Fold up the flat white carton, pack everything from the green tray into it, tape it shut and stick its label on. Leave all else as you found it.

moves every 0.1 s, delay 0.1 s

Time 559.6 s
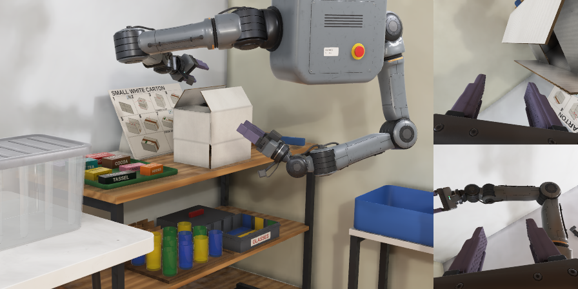C511 R522593774419446524472499404060e649600782 L488561877559523577434569529060e439531748

R500500501 B519444500
B519440501
B520438501
B521436501
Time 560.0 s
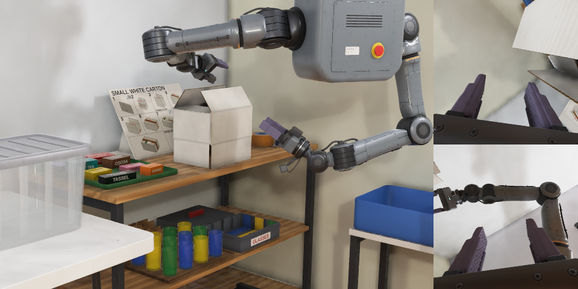C511 R542593793419446524472500404060e669600802 L508561896559523578434569529060e459531766

B522434501
B522434501
B521436501
B521438501
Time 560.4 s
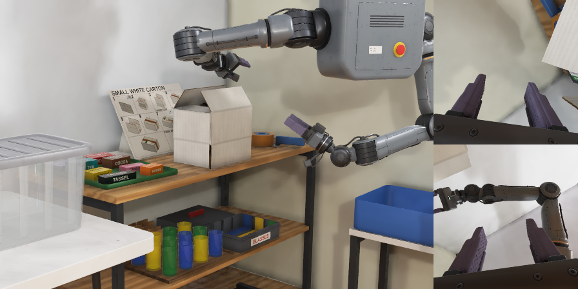C511 R564593815419446523473500404060e691600823 L530561917559523578434569529060e481531787

B520440501
B518444501
B517449501
B515454501
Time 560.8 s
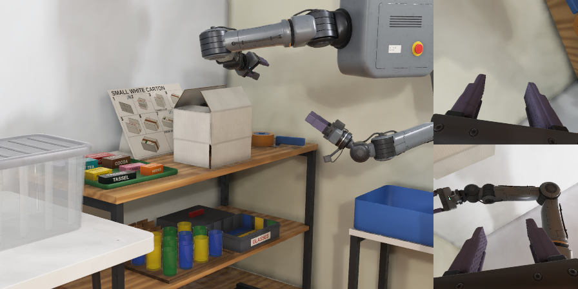C511 R583593833419446523473500404060e710600842 L549561935558523578434569529060e500531805

B513460500
B511467500
B509474501
B506482501
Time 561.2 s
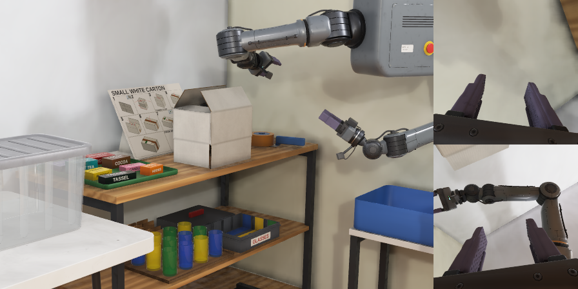C511 R595593844419446523473500404060e722600853 L561561947558523578434569529060e512531816

B504489500
hold
hold
hold
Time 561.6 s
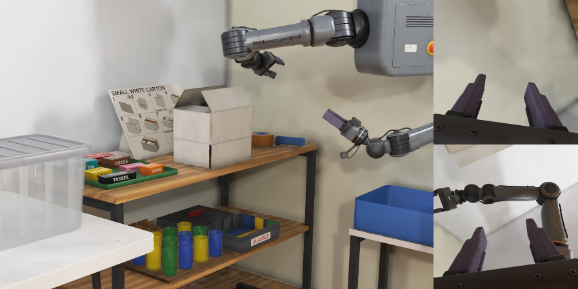C511 R597593846419446523473500404060e724600855 L562561949558523578434569529060e514531818

hold
hold
hold
L500502502500499501500
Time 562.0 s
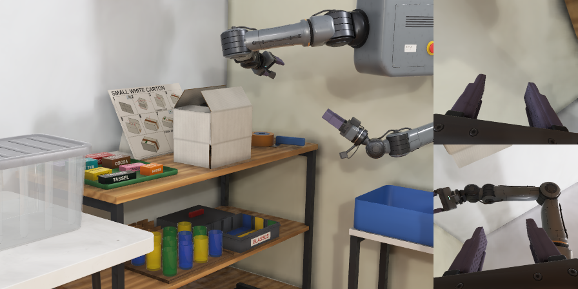C511 R597593846419446523473500404060e724600855 L562561948558523578434569529060e514531818

L501506507500498502500
L503512513500497504500
L504517518500496506500
L505523522500494508500e505513519
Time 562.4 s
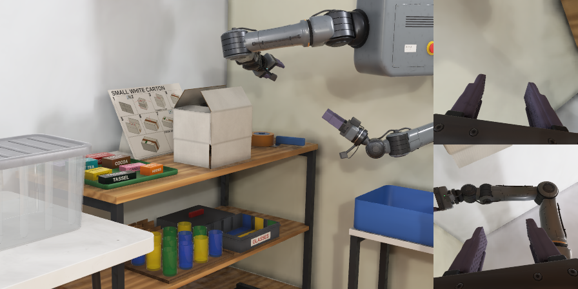C511 R597593846419446523473500404060e724600855 L563566954553527580429565526060e515533823

L506528526499493510500e508519523
L509533527498492512500e511522527
L511536528498491515500e513521529
L513540528497491517500e517524532
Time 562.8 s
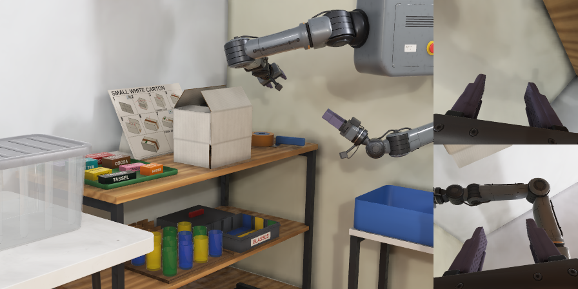C511 R597593846419446523473500404060e724600855 L567580966537537585415551515060e519542835

L515542526495491518500e521527533
L517543522493491519500e525528532
L518542517492492520500e528528531
L520540512491492521500e531528529
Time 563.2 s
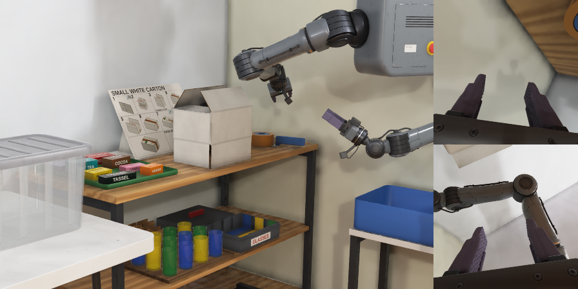C511 R597593846419446523473500404060e724600855 L574599976514552584403525501060e530554849

L520536508490491520500e535528527
L516529506491487516500e537526524
L510523505493481510500e537523521
L504518502495474504500e537521519
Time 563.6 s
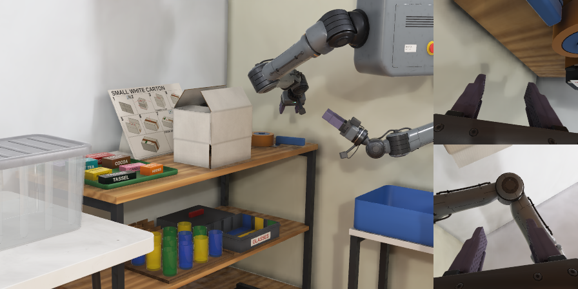C511 R597593846419446523473500404060e724600855 L581612979484563576402501479060e546566860

L499514497497469499500e535518516
L498514491498466496500e534516513
L500514484498467495500e533513511
L503514479497469495500e530511509
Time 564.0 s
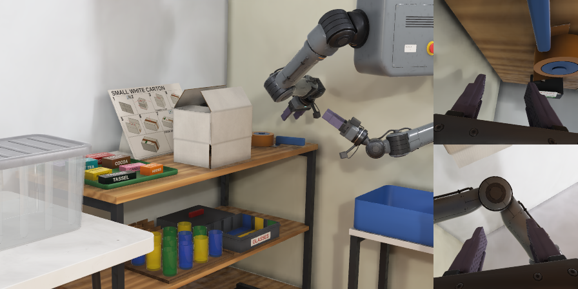C511 R597593846419446523473500404060e724600855 L581619975454568557423503436060e561573866

L506514476496472495500e528509508
L509512476496475496500e525508506
L510510477496479497500
L510508480496484497500
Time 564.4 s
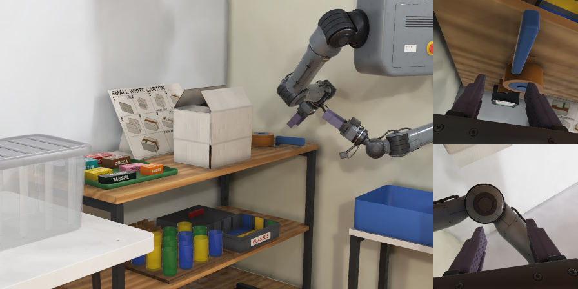C511 R597593846419446523473500404060e724601855 L585624965442574533453502412060e572577869

L508506485497488498500
L505504490498493499500
L502502495499497500500
L501500499500499500500
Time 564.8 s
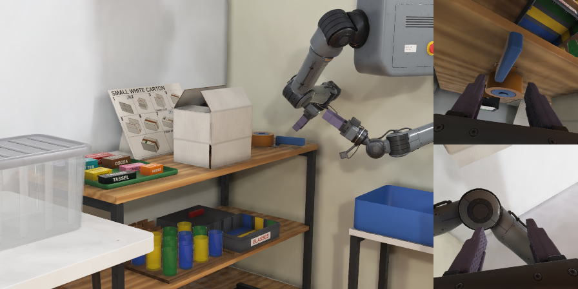C511 R597593846419446523473500404060e724600855 L587626960440577523464500407060e575578869

hold
hold
hold
L484514507503505505494
L470527514505510510500
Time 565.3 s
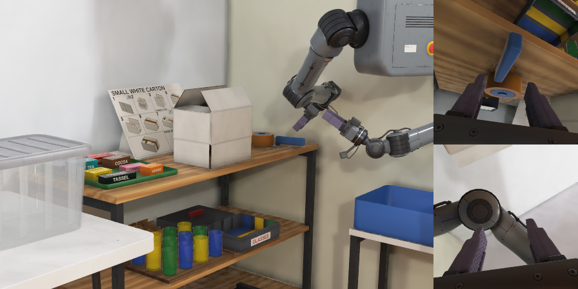C511 R597593846419446523473500404060e724600855 L587627961440576524463500407060e574577869

L466531515505510511500
L472528514504508508500
L480525510502505504500
L487520506501502501460
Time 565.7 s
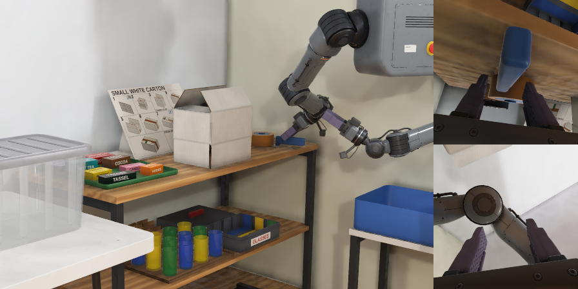C511 R597593846419446523473500404060e724600855 L574640967433565537452500412054e572575870

L494511503500500500460
L499504501500500500460
L499501500
L499498500
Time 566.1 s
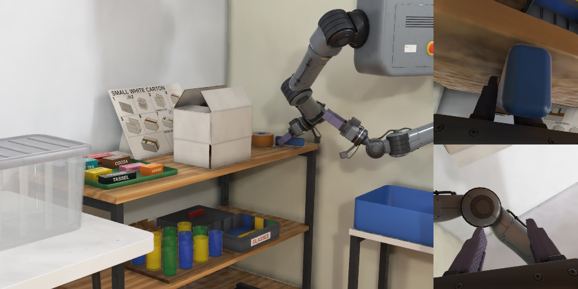C511 R597593846419446523473500404060e724600855 L571644968433564537451500413026e573576870

L500481500499502501500
L500461500498504504500
L501450499495512513500
L504450495491521522500
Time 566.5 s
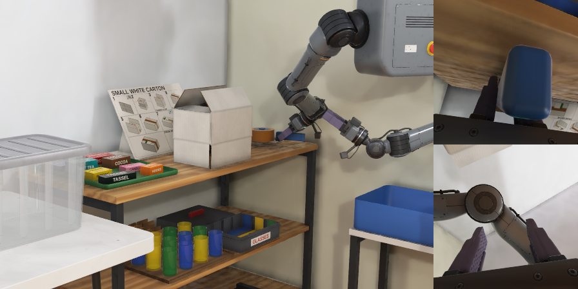C511 R597593846419446523473500404060e724601855 L571633968433563539446496416027e565572870

L505453493489524526500
L505455493489524526500
L505455494489524526500
L505459494489523524500
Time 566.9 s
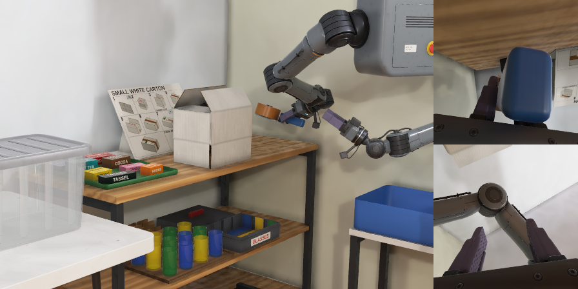C511 R597593846419446523473500404060e724601855 L574613965431545557428460444026e551558872

L503474496494514515500
L501490499499504506500
hold
hold
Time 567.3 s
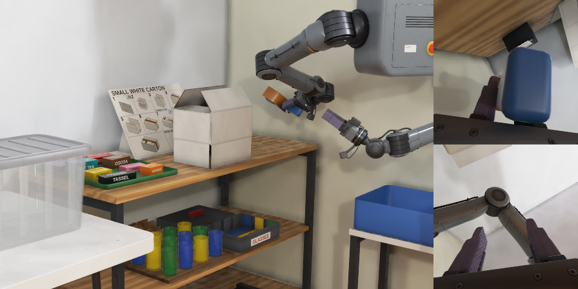C511 R597593846419446523473500404060e724601855 L575605963434538565428443461026e547553872

hold
hold
L500498501502500501500
L499497501
